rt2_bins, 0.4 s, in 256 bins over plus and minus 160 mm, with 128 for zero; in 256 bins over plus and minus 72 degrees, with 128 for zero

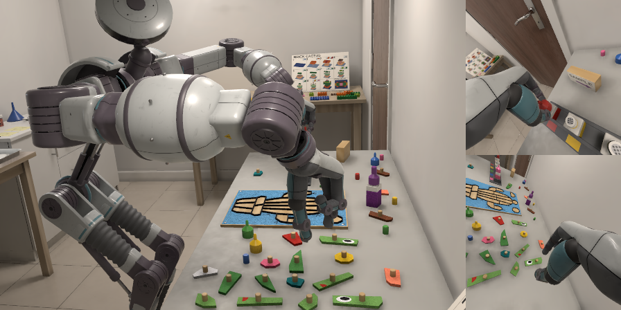R 743 -675 193, 0 0 -100, 62 78 1, 25, tips 21 26 154, 23 89 155, 9 54 93. L 671 346 102, 0 1 -100, -60 -80 -1, 10, tips 21 -36 153, 23 -80 154, 9 -54 90. Base. Camera 766 -1417 557, -21 93 -29, 98 20 -8

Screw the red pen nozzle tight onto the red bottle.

0 128 128 128 128 128 128 201 128 128 128 128 128 128 128 128 128 128 128 127 128 128 70 255 128 124 126 129 133 126 128 128 124 128 128 128
